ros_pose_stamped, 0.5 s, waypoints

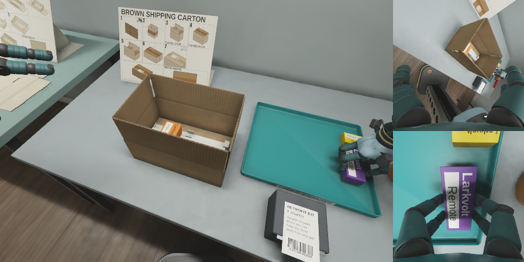R 394 -483 36, 0 0 -100, -35 -93 0, 43, tips 19 -29 130, 19 30 131, -19 30 131, -19 -29 131. L 372 300 330, 33 -47 -82, 28 -78 56, 112, tips 19 87 118, 19 -86 119, -19 -88 118, -19 88 118. Base. Head 0 52. Camera 128 -1 547, 62 0 -79, 0 -100 0
right_pose: {position: {x: 0.3941, y: -0.4834, z: 0.0355}, orientation: {x: -0.984, y: 0.180, z: 0.000, w: 0.000}}
right_gripper: {position: 0.0428}
right_thumb: {thumb_x: 0.0188, thumb_y: -0.0287, thumb_z: 0.1303}
right_index: {index_x: 0.0186, index_y: 0.0303, index_z: 0.1311}
right_middle: {middle_x: -0.0186, middle_y: 0.0301, middle_z: 0.1311}
right_ring: {ring_x: -0.0186, ring_y: -0.0289, ring_z: 0.1310}
left_pose: {position: {x: 0.3716, y: 0.2998, z: 0.3305}, orientation: {x: 0.936, y: 0.186, z: 0.121, w: 0.274}}
left_gripper: {position: 0.1117}
left_thumb: {thumb_x: 0.0185, thumb_y: 0.0868, thumb_z: 0.1183}
left_index: {index_x: 0.0186, index_y: -0.0864, index_z: 0.1185}
left_middle: {middle_x: -0.0186, middle_y: -0.0877, middle_z: 0.1181}
left_ring: {ring_x: -0.0186, ring_y: 0.0877, ring_z: 0.1181}
base: {forward: 0.0000, left: 0.0000, turn_left: 0.000}
head: {pan: -0.002, tilt: 0.902}

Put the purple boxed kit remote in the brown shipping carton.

right_pose: {position: {x: 0.4089, y: -0.3820, z: 0.1422}, orientation: {x: -0.983, y: 0.185, z: 0.000, w: 0.000}}
right_gripper: {position: 0.0282}
right_thumb: {thumb_x: 0.0188, thumb_y: -0.0080, thumb_z: 0.1240}
right_index: {index_x: 0.0186, index_y: -0.0022, index_z: 0.1194}
right_middle: {middle_x: -0.0186, middle_y: -0.0025, middle_z: 0.1193}
right_ring: {ring_x: -0.0186, ring_y: 0.0029, ring_z: 0.1194}
left_pose: {position: {x: 0.3720, y: 0.3001, z: 0.3300}, orientation: {x: 0.936, y: 0.186, z: 0.121, w: 0.274}}
left_thumb: {thumb_x: 0.0185, thumb_y: 0.0874, thumb_z: 0.1178}
left_index: {index_x: 0.0186, index_y: -0.0880, index_z: 0.1182}
left_middle: {middle_x: -0.0186, middle_y: -0.0880, middle_z: 0.1179}
left_ring: {ring_x: -0.0186, ring_y: 0.0880, ring_z: 0.1179}
base: {forward: 0.0000, left: -0.0002, turn_left: 0.000}
